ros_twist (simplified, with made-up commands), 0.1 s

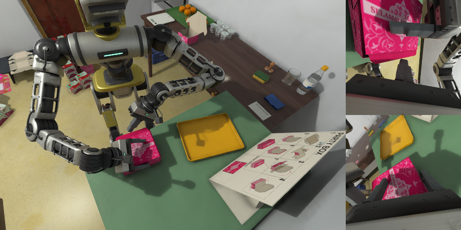R 470 17 916, -11 78 -61, 94 -12 -31, 88. L 349 -10 927, 20 -70 -69, -10 -72 69, 0. Base. Camera 735 -5 1570, -51 25 -82, 34 94 7

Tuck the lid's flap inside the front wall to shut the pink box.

right_twist: {linear: {x: 0.004, y: 0.001, z: -0.007}, angular: {x: 0.01, y: -0.07, z: 0.05}}
right_gripper: {position: 0.088}
left_twist: {linear: {x: -0.040, y: -0.003, z: 0.017}, angular: {x: 0.00, y: 0.00, z: 0.00}}
left_gripper: {position: 0.000}
cmd_vel: {linear: {x: 0.000, y: 0.000}, angular: {z: 0.00}}
